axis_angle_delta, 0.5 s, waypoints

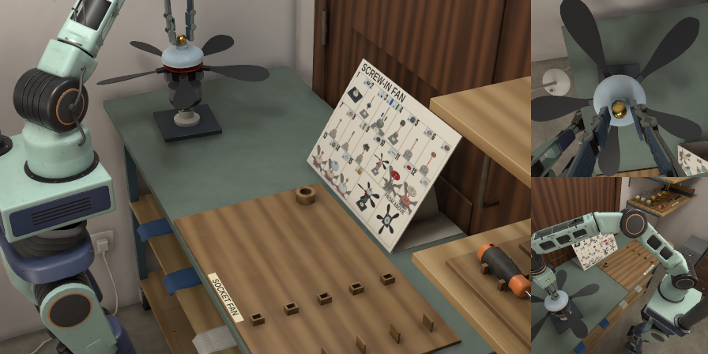R 487 413 275, 0 0 -100, 100 1 0, 36. Base. Camera -299 -1432 1122, 41 73 -54, 87 -49 -1

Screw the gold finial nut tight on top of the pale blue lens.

position: 0.0 0.0 0.0; rotation: 0.00 0.00 1.00 62.3; gripper: 3.7
base: 0.0 0.0 0.0
